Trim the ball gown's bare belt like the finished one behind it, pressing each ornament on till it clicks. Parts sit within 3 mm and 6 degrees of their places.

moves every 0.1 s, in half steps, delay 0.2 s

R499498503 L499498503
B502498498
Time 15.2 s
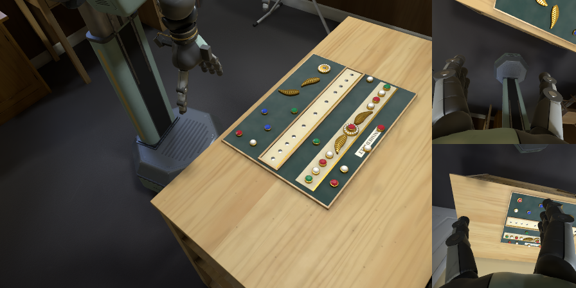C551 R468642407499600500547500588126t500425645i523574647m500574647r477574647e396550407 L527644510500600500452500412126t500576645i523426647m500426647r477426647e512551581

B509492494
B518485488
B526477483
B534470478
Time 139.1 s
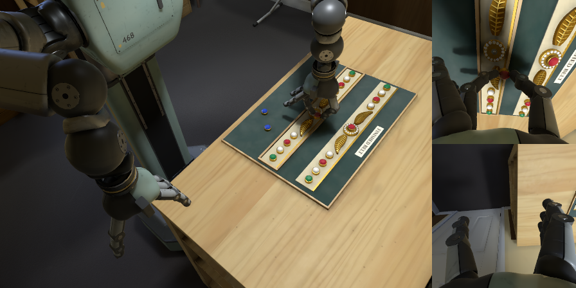C551 R448641318499600501569500572126t500425645i523574647m500574647r477574647e378550337 L549691425500600500575500434018t500519645i523401632m500483647r477405635e553587493

L498498511502502500500
hold
L498498500
hold
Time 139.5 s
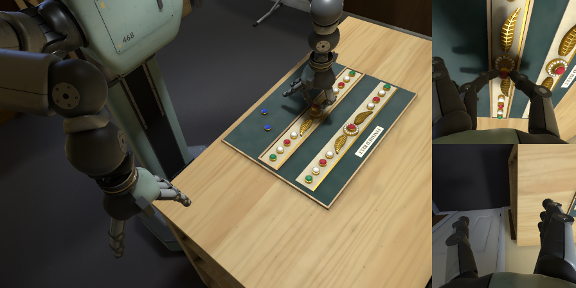C551 R448642318499600501569500572126t500425645i523574647m500574647r477574647e378550337 L549691430500600500573500431018t500519645i523401632m500483647r477405635e553587496

hold
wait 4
L500498498
hold
L498498500
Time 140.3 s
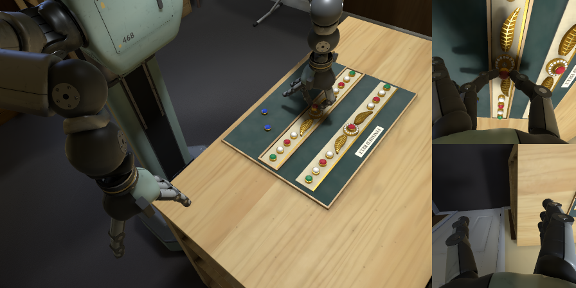C551 R448642318499600501569500572126t500425645i523574647m500574647r477574647e378550337 L549691429500600500573500431018t500519645i523401632m500483647r477405635e553587496

hold
hold
L504512507
L506524511
L506524509498500500500
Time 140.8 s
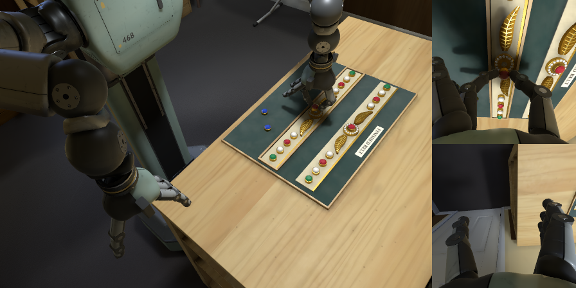C551 R448642318499600501569500572126t500425645i523574647m500574647r477574647e378550337 L549691429500600500572500431018t500519645i523401632m500483647r477405635e553587495

L501516504
L498508502
L498502500
hold
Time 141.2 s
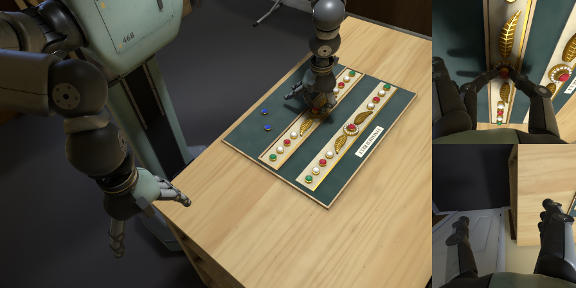C551 R448642318499600501569500572126t500425645i523574647m500574647r477574647e378550337 L550696431500600500573500431018t500519645i523401632m500483647r477405635e553590496

hold
L498500500
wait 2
L498498500m500502499r500496497
L498496500t500499500m500501500r500499499
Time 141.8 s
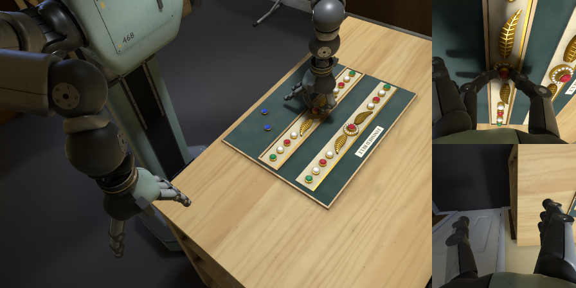C551 R448642318499600501569500572126t500425645i523574647m500574647r477574647e378550337 L550696430500600500573500431018t500519645i523401632m500483647r477405635e553590496

Lt500501500m500499500r500500501
Lr500501501
Lt500501500m500499500r500501501
L498496502t500496499i500497497m500506498r500494494
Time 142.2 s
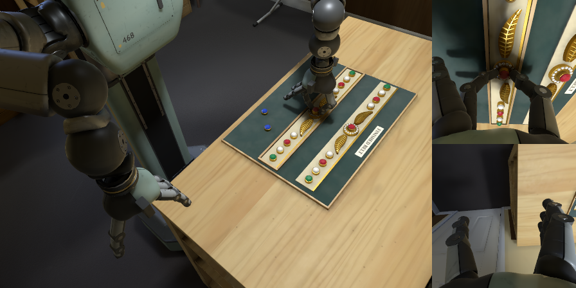C551 R448642318499600501569500572126t500425645i523574647m500574647r477574647e378550337 L550696430500600500572500431020t500520645i523401632m500482647r477404635e553590496

L498484502t500488496i500500499m500517494r500496496e499486494
L498472500t500481493i500504503m500526488r500499499
L496478501t500480491i500506505m500527486r500503503
L495492503t500490496i500506505m500512494r500504503
